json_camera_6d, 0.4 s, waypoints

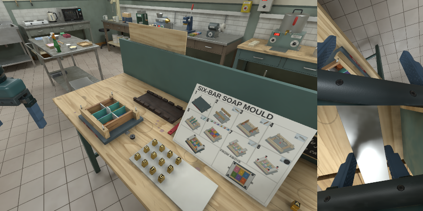R 673 214 481, 0 81 59, 70 -42 57, 49. L -371 47 410, 0 80 59, -100 0 0, 110. Base. Head 0 36. Camera 594, 0 -81 -59
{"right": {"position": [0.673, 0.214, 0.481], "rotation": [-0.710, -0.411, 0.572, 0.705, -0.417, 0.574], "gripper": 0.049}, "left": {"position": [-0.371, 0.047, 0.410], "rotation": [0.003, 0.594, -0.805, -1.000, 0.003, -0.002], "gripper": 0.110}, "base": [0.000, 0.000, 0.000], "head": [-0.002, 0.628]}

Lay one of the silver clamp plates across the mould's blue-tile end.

{"right": {"position": [0.672, 0.213, 0.479], "rotation": [-0.710, -0.413, 0.571, 0.705, -0.417, 0.574], "gripper": 0.039}, "left": {"position": [-0.372, 0.047, 0.409], "rotation": [0.003, 0.594, -0.804, -1.000, 0.004, -0.001], "gripper": 0.110}, "base": [0.013, 0.030, -0.048], "head": [-0.001, 0.627]}
